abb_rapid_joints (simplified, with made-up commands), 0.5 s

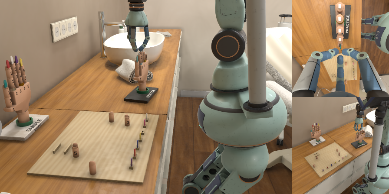R joints 14 -5 121 3 56 -154, 333 -82 238, 1 0 -100, -75 66 -1, 11, tips 0 -14 146, 11 7 146, -12 7 146. Torso joints 272. Base. Camera 150 1108 482, 12 -93 -36, -99 -12 -1
MoveAbsJ [14.1,-4.7,120.6,2.5,55.9,-154.3], v10, fine, tool0;
g_MoveTo 11.2;
Set_thumb [0.0,-13.9,146.4];
Set_index [10.9,7.3,146.3];
Set_middle [-11.9,6.8,146.4];
Set_torso [272.0];
Set_base [0.0,0.0,0.0];

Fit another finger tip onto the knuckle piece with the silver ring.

MoveAbsJ [13.7,-5.0,120.3,2.4,56.6,-153.8], v10, fine, tool0;
g_MoveTo 19.7;
Set_thumb [0.0,-17.8,146.5];
Set_index [15.9,9.3,146.3];
Set_middle [-16.1,9.5,146.2];
Set_base [0.1,0.0,0.0];
